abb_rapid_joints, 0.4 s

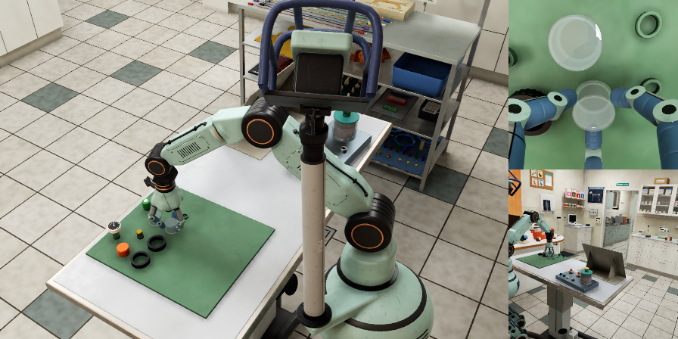R joints -43 40 82 -7 53 149, 413 395 39, 0 -1 -100, -21 -98 1, 38, tips 0 -26 147, 24 14 147, -24 14 147. Torso joints 282. Base. Camera -721 733 1225, 67 -37 -64, -49 -87 0
MoveAbsJ [-43.0,39.5,82.5,-6.8,52.8,149.1], vmax, fine, tool0;
g_MoveTo 38.1;
Set_thumb [0.0,-26.4,147.0];
Set_index [23.5,13.7,147.4];
Set_middle [-23.7,14.0,147.4];
Set_torso [282.1];
Set_base [0.0,0.0,0.0];

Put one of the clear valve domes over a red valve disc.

MoveAbsJ [-43.1,38.4,82.5,-6.7,53.9,149.0], vmax, fine, tool0;
g_MoveTo 21.2;
Set_thumb [0.0,-16.5,143.8];
Set_index [14.4,8.6,143.2];
Set_middle [-11.7,6.8,142.3];
Set_base [0.0,-0.1,0.0];
